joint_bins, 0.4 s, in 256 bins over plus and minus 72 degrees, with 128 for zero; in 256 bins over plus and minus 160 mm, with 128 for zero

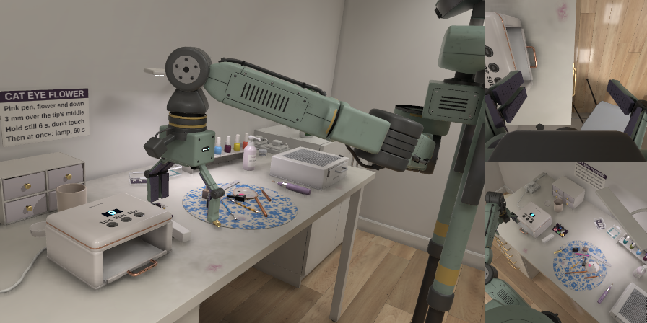R joints -88 102 79 62 -96 -105 124, 578 522 175, 0 0 -100, -98 17 0, 120. Torso joints 580. Base. Camera 233 1060 458, 39 -88 -28, -90 -43 9

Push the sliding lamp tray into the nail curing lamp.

done
